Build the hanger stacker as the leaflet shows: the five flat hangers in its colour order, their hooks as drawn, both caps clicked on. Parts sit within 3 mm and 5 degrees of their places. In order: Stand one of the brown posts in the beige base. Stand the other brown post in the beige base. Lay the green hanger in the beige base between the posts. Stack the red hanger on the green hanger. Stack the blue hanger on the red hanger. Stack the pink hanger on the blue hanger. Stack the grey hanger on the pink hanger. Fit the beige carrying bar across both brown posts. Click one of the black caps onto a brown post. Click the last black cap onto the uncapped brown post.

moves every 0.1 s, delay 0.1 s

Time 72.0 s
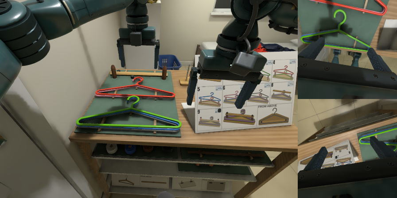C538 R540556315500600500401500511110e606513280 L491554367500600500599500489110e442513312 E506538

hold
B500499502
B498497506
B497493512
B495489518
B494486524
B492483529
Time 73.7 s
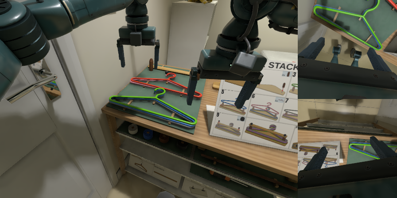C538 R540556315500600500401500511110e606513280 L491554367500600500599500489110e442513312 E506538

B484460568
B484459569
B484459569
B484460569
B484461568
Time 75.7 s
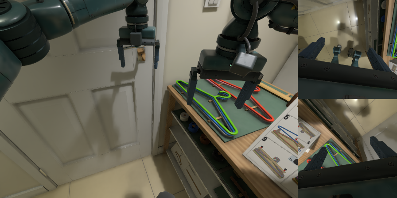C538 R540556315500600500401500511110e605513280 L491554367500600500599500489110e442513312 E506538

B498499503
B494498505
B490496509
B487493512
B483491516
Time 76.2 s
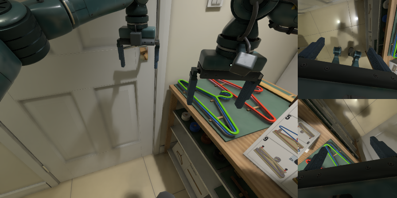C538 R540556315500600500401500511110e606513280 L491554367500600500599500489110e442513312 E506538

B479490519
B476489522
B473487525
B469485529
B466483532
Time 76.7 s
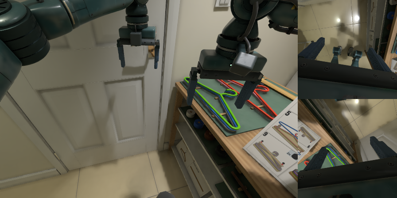C538 R540556315500600500401500511110e606513280 L491554367500600500599500489110e442513312 E506538

B463482535
B460480537
B457479540
B454477543
B452476546
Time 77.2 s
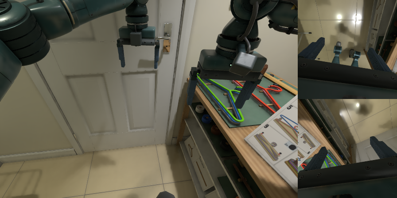C538 R540556315500600500401500511110e606513280 L491554367500600500599500489110e442513312 E506538

B449474548
B447473550
B445471552
B443470554
B441470556
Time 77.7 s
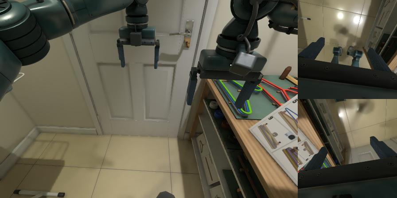C538 R540556315500600500401500511110e606513280 L491554367500600500599500489110e442513312 E506538

B439469558
B438468559
B437466560
B435466561
B434465562
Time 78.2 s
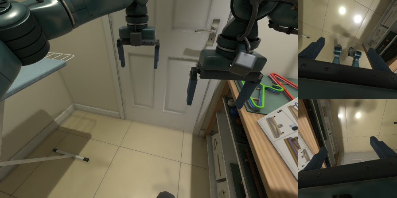C538 R540556315500600500401500511110e606513280 L491554367500600500599500489110e442513312 E506538

B433465564
B433465564
B433465563
B433464564
B433464564
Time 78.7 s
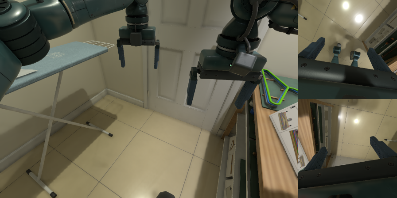C538 R540556315500600500401500511110e606513280 L491554367500600500599500489110e442513312 E506538

B433465564
B434465563
B434465563
B435465562
B436467561
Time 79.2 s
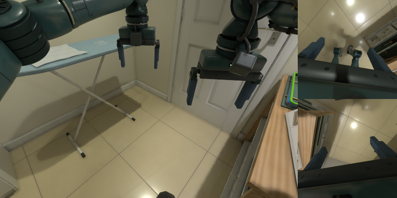C538 R540556315500600500401500511110e606513280 L491554367500600500599500489110e442513312 E506538

B437467560
B438468559
B440469557
B442470555
B443471553
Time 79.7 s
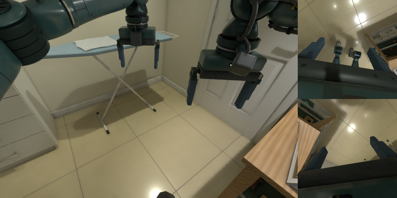C538 R540556315500600501401500511110e605513280 L491554367500600500599500489110e442513312 E506538

B445472552
B448473550
B450474547
B452476545
B455478542
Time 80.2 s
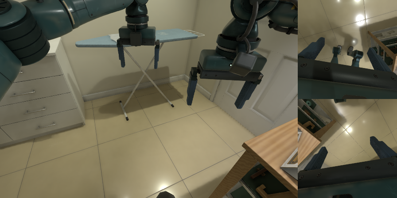C538 R540556315500600500401500511110e606513280 L491554367500600500599500489110e442513312 E506538

B458479539
B461481537
B464482534
B467484531
B470485528
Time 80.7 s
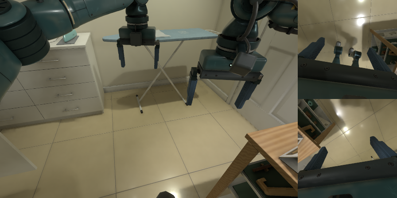C538 R540556315500600501401500511110e606513280 L491554367500600500599500489110e442513312 E506538

B474487524
B478489521
B481491518
B484493515
B488495511
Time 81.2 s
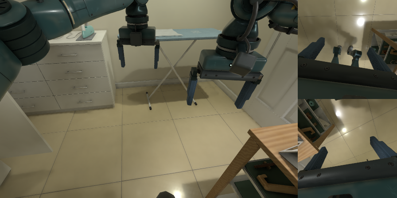C538 R540556315500600501401500511110e605513280 L491554367500600500599500489110e442513312 E506538

B492496508
B496498504
B498499501
B497497500
B494493500
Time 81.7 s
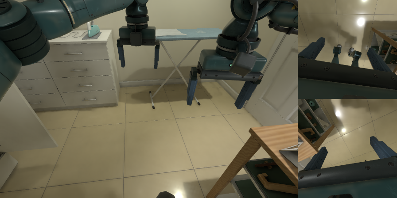C538 R540556315500600501401500511110e606513280 L491554367500600500599500489110e442513312 E506538

B489489500
B485486500
B482482500
B480479499
B477476499
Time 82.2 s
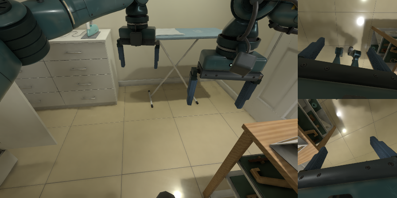C538 R540556315500600500401500511110e606513280 L491554367500600500599500489110e442513312 E506538

B473473500
B471470500
B469468499
B467466499
B465464500
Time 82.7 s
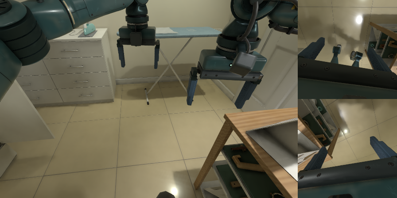C538 R540556315500600500401500511110e606513280 L491554367500600500599500489110e442513312 E506538

B464463500
B463462499
B462461499
B462461500
B463461500
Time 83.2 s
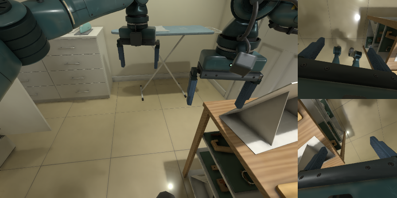C538 R540556315500600500401500511110e606513280 L491554367500600500599500489110e442513312 E506538

B463462499
B464463499
B465464499
B467466500
B468468500
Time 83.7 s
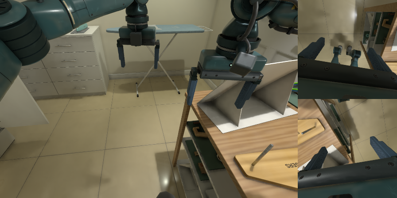C538 R540556315500600501401500511110e606513280 L491554367500600500599500489110e442513312 E506538

B470470500
B473472499
B476475499
B479478500
B482482500
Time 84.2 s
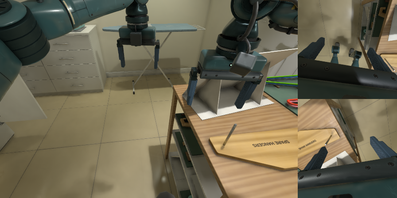C538 R540556315500600501401500511110e605513280 L491554367500600500599500489110e442513312 E506538

B486485500
B489489500
B493493500
B496496500
hold
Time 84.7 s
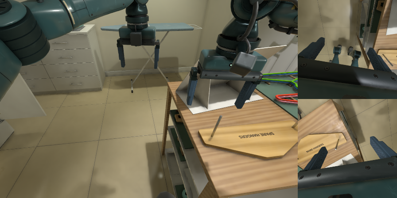C538 R540556315500600501401500511110e605513280 L491554367500600500599500489110e442513312 E506538

hold
hold
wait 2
E497501
E479504
E448509
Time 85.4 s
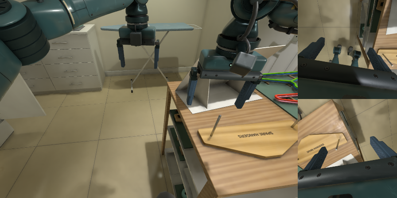C538 R539556315500600501401500510110e605513280 L491554367500600500599500489110e442513312 E506538

E418514
E401516
E405516
E430512
hold
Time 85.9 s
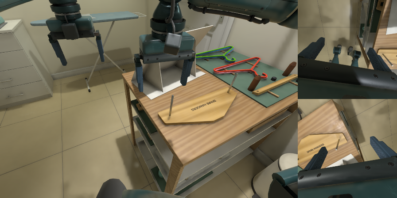C542 R503554325500600500404500472110e578511317 L439553354500600500596500527110e414512284 E484542

hold
hold
hold
hold
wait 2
B497497500
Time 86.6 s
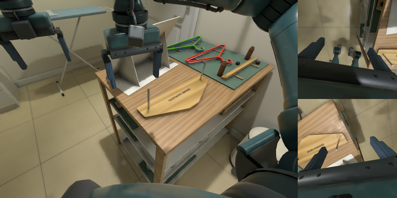C543 R490554325500600500409500459110e565511327 L422552345500600500592500540110e407511273 E476543

B490491500
B482482501
B475475501
B472473501
B474475500
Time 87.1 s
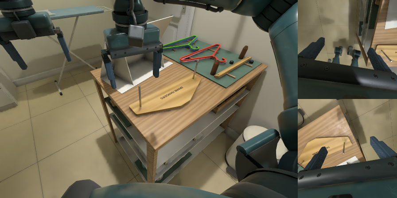C543 R490554325500600500409500459110e563511328 L422552345500600500592500540110e405511273 E476543

B480480500
B489489500
B497496501
B500498502
B500496504
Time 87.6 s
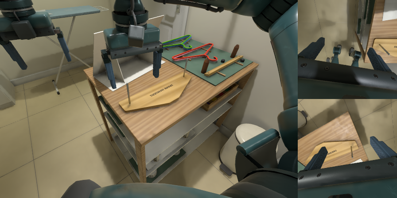C543 R490554325500600501409500459110e565511327 L422552345500600500592500540110e407511273 E476543

B499492506
B499488509
B499485511
B498482513
B498479515
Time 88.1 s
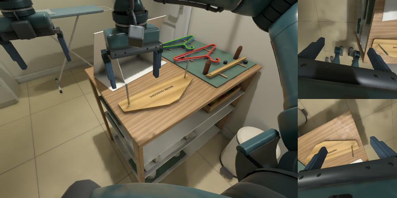C543 R490554325500600500409500459110e565511327 L422552345500600500592500540110e407511273 E476543

B497477517
B497475518
B497473520
B498470521
B498468523
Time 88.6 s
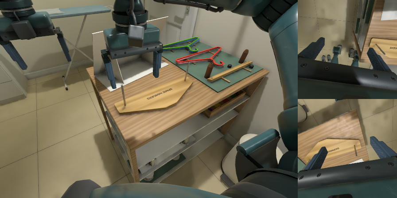C543 R490554325500600500409500459110e564511326 L422552345500600500592500540110e406511273 E476543

B497466524
B497465526
B497464527
B497463527
B496462528
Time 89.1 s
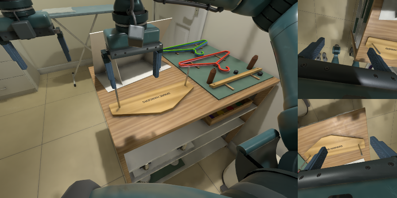C543 R490554325500600500409500459110e564511326 L422552345500600500592500540110e406511273 E476543

B496461528
B497460529
B497460529
B497460529
B496460529
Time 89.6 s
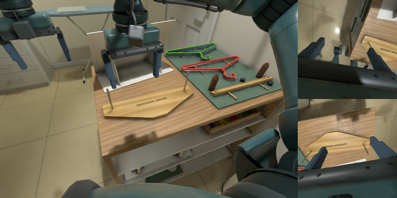C543 R490554325500600500409500459110e564511326 L422552345500600500592500540110e406511273 E476543

B497461529
B497462528
B497463527
B497464527
B497465526
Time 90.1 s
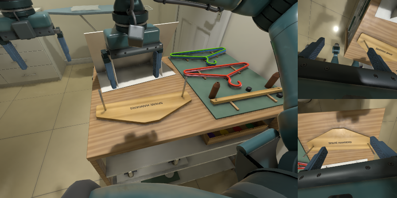C543 R490554325500600500409500459110e564511326 L422552345500600500592500540110e406511273 E476543

B497466524
B497468523
B497470522
B497473520
B497475518
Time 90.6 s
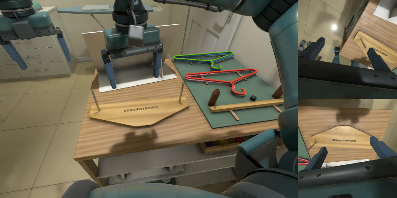C543 R490554325500600500409500459110e564511326 L422552345500600500592500540110e406511273 E476543

B498477517
B498479515
B498482513
B499485511
B499488509
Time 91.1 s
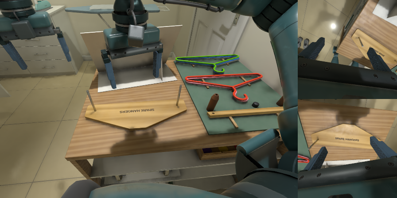C543 R490554325500600500409500459110e564511327 L422552345500600500592500540110e407511273 E476543

B499491507
B499494504
B500497502
hold
hold
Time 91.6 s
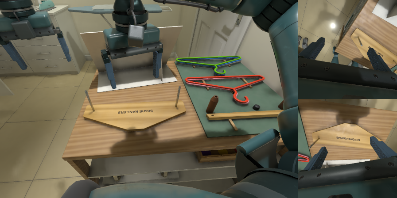C543 R490554325500600500409500459110e565511327 L422552345500600500592500540110e407511272 E476543

hold
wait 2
R501501501499501500500
R505502504497504501500
R509503508495508503500
R514505511493511504500
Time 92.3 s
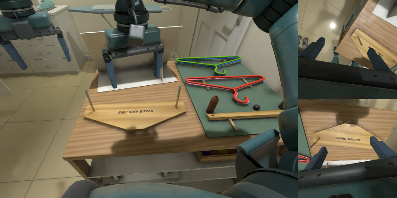C543 R491554325499600499408499461110e566512327 L422552345500600500592500540110e407511273 E476543

R519507514490515505500
R524508518488519506500
R529510520486522506500e536526493
R535513521485524506500e539528489
R541516521484526506500e542527483
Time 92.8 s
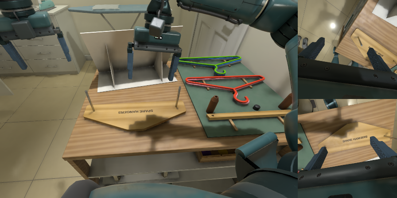C543 R502558334486597481401484493110e581521325 L422552345500600500592500540110e407511273 E476543

R546516520484528506500e542525478
R550517518484530505500e543524472
R554518516484531504500e540519468
R557518512485530504500e538517465
R557517509486529504500
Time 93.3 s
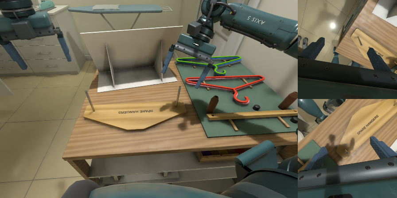C543 R527566344461586467415481549110e603534312 L422552345500600500592500540110e407511272 E476543

R556515505488528503500
R554513501489526501500
R551510499490524501500
R544508497492521501500
R537506496494517500500
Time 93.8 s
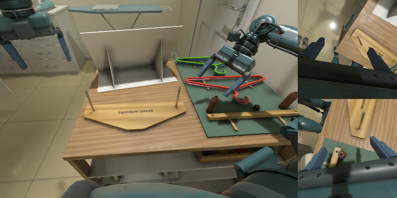C543 R557574347441576474452493587110e619539291 L422552345500600500592500540110e407511273 E476543

R529504496495513500500
R520503497497508500500
R510502498498504500500
R503500499
hold
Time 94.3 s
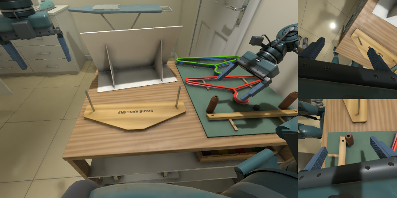C543 R571576345435574481472500596110e623539282 L422552345500600500592500540110e407511273 E476543

hold
R493511499500500500460
R487523498500500500460
R482532498500500499460
R480535497501500499460
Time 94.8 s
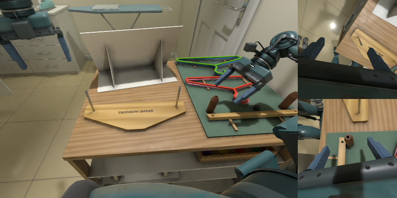C543 R567583344436574481472500596092e623539282 L422552345500600500592500540110e407511273 E476543

R482532496501500500460
R486526497
R489519497
R491514497
R495508499
